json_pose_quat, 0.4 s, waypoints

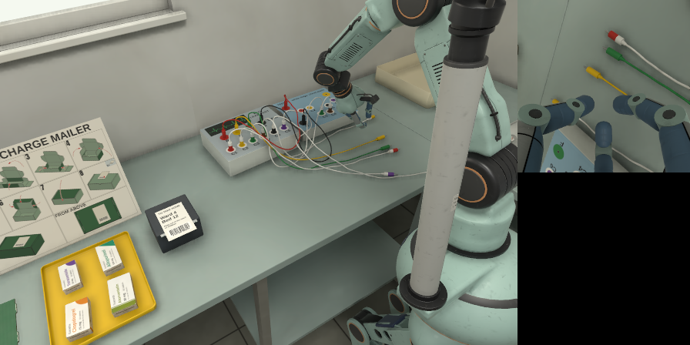R 420 -107 122, -9 -56 -82, 14 81 -57, 23, tips 0 -20 147, 17 10 146, -17 10 146. Base. Camera -297 667 785, 67 -35 -65, -51 -86 -6
{"arm": {"position": [0.420, -0.107, 0.122], "rotation": [0.023, -0.083, -0.951, 0.296], "gripper": 0.023, "thumb": [0.000, -0.020, 0.147], "index": [0.017, 0.010, 0.146], "middle": [-0.017, 0.010, 0.146]}, "base": [0.000, 0.000, 0.000]}

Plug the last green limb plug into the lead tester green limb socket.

{"arm": {"position": [0.380, -0.102, 0.082], "rotation": [0.033, -0.078, -0.919, 0.384], "gripper": 0.024, "thumb": [0.000, -0.019, 0.147], "index": [0.018, 0.010, 0.147], "middle": [-0.018, 0.010, 0.147]}}
